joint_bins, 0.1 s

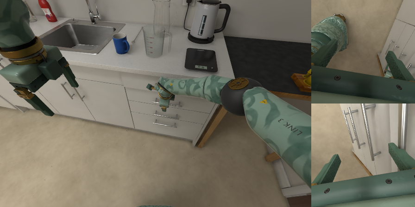R joints 86 -2 -121 46 -121 58 -30, 649 -57 769, 41 -8 -91, 89 -18 41, 99. L joints 112 61 -88 121 -119 121 97, 410 264 1063, 0 0 -100, 98 -21 0, 100. Torso joints 303. Base. Head 0 50. Camera 157 0 1334, 64 0 -77, 0 -100 0

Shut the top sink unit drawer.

128 128 128 128 128 128 127 231 128 128 128 128 128 128 128 232 128 128 128 128 128 128
